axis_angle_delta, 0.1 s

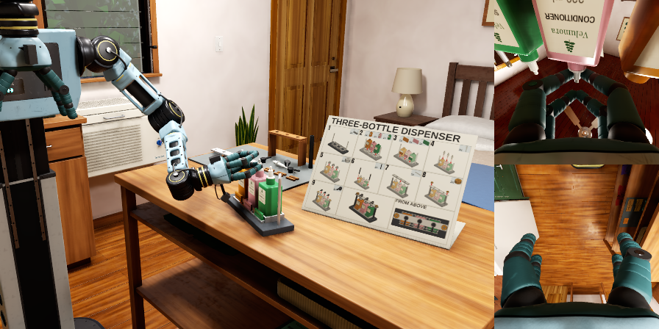R 555 -126 383, 0 0 -100, 0 100 0, 112, tips 19 -66 131, 19 66 131, -19 66 131, -19 -66 131. L 510 464 168, 52 81 28, -84 54 -1, 6, tips 19 12 131, 19 -11 130, -19 -6 130, -19 5 130. Base. Camera 1396 -375 548, -70 64 -31, 67 74 1

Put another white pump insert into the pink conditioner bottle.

right position: 0.0 0.0 0.0
left position: 0.0 0.0 -0.1; rotation: -0.78 0.63 0.00 0.2; gripper: 0.0; thumb: 0.0 -0.2 -0.1; index: 0.0 0.4 -0.1; middle: 0.0 0.3 -0.1; ring: 0.0 -0.3 -0.1
base: 0.0 0.0 0.0
